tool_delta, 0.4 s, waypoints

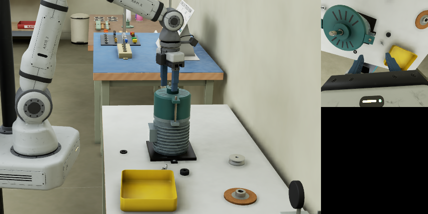R 44 516 1748, 0 100 0, 50 0 -87, 59. Base. Camera 1531, 1 32 95, 100 -3 0

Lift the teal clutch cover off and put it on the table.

R554433460500500538500 B500500499
